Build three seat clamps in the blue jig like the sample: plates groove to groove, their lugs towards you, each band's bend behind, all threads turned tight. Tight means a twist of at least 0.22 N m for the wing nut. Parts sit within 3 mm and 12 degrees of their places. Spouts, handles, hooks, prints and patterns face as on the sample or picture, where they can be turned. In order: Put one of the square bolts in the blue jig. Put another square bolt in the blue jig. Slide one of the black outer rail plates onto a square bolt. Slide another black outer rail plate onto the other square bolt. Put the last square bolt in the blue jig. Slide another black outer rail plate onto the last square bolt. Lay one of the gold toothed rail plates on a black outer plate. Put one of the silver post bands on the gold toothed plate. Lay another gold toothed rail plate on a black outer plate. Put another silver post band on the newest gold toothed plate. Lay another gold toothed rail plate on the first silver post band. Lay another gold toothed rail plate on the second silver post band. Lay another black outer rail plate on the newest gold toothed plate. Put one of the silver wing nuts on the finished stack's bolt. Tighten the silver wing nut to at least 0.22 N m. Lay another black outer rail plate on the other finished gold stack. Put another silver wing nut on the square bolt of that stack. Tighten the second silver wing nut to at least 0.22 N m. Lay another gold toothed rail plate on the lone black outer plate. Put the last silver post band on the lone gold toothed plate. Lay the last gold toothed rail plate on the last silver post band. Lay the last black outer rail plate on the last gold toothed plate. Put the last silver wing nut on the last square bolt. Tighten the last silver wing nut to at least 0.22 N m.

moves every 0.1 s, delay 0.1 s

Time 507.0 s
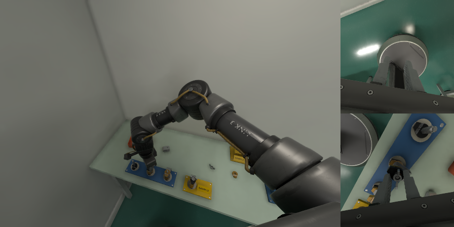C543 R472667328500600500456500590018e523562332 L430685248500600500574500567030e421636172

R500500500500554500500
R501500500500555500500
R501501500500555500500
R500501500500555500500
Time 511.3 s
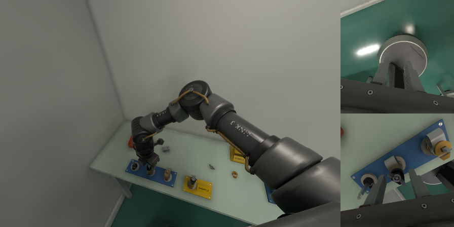C543 R473667328500600500588500453047e523562332 L430685248500600500574500567030e421636172

R500500500500441500500e499501500
R501500500500442500500e501503501
R501500500500441500500e501502501
R500500500500441500500e500500500 Le503500500
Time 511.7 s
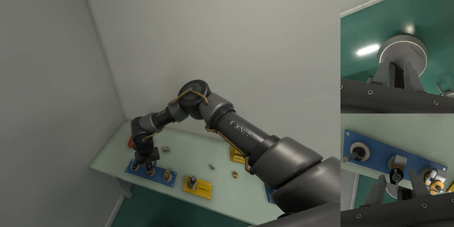C543 R473667328500600500592500540047e522561331 L430685248500600500574500567030e421635172

R500499500500442500500e501500500
R500500500500441500500e499497499
R500500500500441500500e500500500
R500500500500442500500e500500500
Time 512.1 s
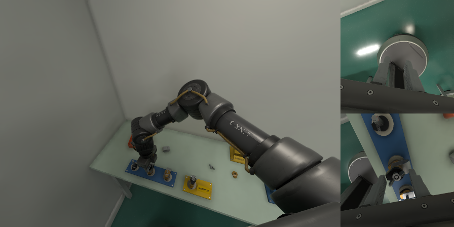C543 R473667328500600500526500596047e521561331 L430685248500600500574500567030e422636172

R500500500500441500500e500500500
R500499500500441500500e500500500
R500500499500440500500e500501500
R500500500500446500460
